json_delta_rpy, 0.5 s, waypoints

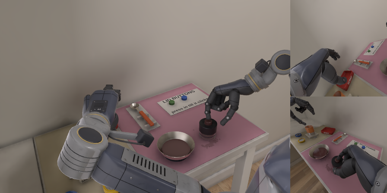R 402 -71 892, -5 58 -82, 99 13 3, 17, tips 15 24 124, 16 69 125, 6 44 74, -10 40 66, -22 39 60. L 540 191 986, 49 -41 -77, -53 56 -64, 72, tips 15 -3 124, 23 -90 125, 6 -91 125, -10 -40 66, -22 -39 59. Base. Camera 87 460 1358, 65 -54 -53, -67 -73 -7

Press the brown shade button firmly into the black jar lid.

{"right": {"position": {"x": -1.7, "y": 0.8, "z": -10.3}, "rotation": {"roll": -0.6, "pitch": 1.3, "yaw": 0.2}, "thumb": {"thumb_x": 0.2, "thumb_y": -0.6, "thumb_z": 0.0}, "index": {"index_x": -2.9, "index_y": 0.6, "index_z": 1.0}, "middle": {"middle_x": 0.0, "middle_y": 0.1, "middle_z": 0.2}, "ring": {"ring_x": 0.0, "ring_y": 0.0, "ring_z": -0.5}, "little": {"little_x": 0.3, "little_y": -0.1, "little_z": 0.0}}, "left": {"position": {"x": 0.8, "y": -0.1, "z": -0.5}, "rotation": {"roll": 0.0, "pitch": 0.1, "yaw": 0.0}, "thumb": {"thumb_x": -0.4, "thumb_y": 0.0, "thumb_z": -0.5}, "index": {"index_x": -0.1, "index_y": 0.2, "index_z": 0.0}, "middle": {"middle_x": -0.5, "middle_y": 0.7, "middle_z": 0.0}, "little": {"little_x": -0.1, "little_y": -0.1, "little_z": -0.5}}, "base": {"forward": 0.0, "left": 0.1, "turn_left": 0.0}}
